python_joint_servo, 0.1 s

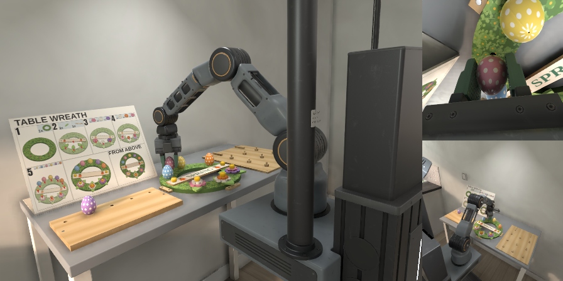R joints -15 36 88 0 56 49, 555 128 43, 0 0 -100, -56 -83 0, 36. Torso joints 454. Base. Camera -385 625 347, 78 -58 -21, -61 -79 -6
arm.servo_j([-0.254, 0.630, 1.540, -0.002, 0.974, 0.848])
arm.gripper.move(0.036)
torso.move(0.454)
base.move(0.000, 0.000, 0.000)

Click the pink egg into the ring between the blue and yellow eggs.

arm.servo_j([-0.253, 0.644, 1.539, -0.001, 0.962, 0.846])
arm.gripper.move(0.027)
